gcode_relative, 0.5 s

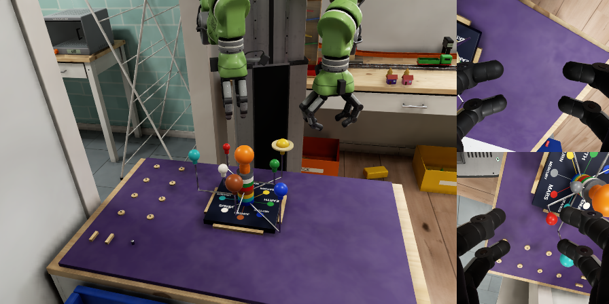R 352 -175 1028, 0 0 -100, 100 1 0, 51, tips 18 -33 147, 18 33 146, -18 34 146, -18 -33 147. L 407 60 982, 0 0 -100, -11 99 0, 50, tips 19 33 132, 18 -33 132, -18 -33 132, -18 33 132. Base. Camera 1194 -239 1408, -85 4 -52, 8 99 -6

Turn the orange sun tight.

M2
